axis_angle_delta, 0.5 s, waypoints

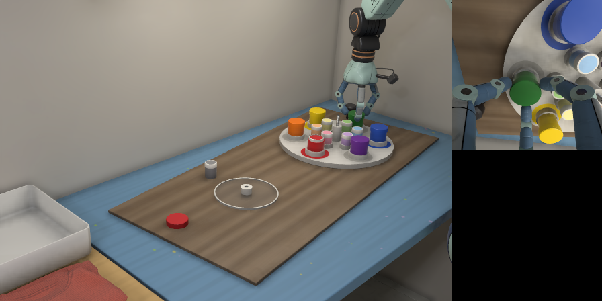R 438 -286 72, 1 0 -100, 45 89 0, 46, tips 0 -33 146, 26 14 146, -27 15 146. Base. Camera -228 1122 628, 57 -71 -41, -78 -63 1

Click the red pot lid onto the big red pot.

position: 0.3 4.3 4.3; gripper: 5.8; thumb: 0.0 -0.4 0.0; index: 0.6 0.5 0.0; middle: -0.5 0.3 0.0
